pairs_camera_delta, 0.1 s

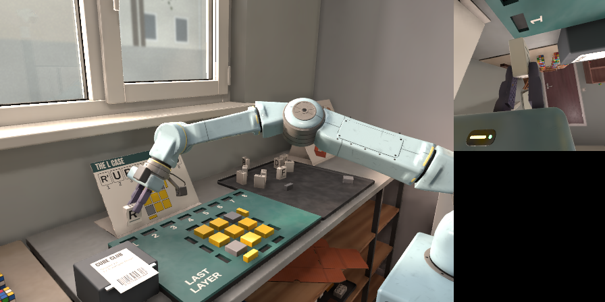R -220 137 775, -45 87 -21, 71 20 -68, 18. Camera 445, 1 -96 -26

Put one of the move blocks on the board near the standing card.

position x=-12 y=+27 z=-5 rotation rx=+0.0 ry=-2.4 rz=-0.7 grip=-18
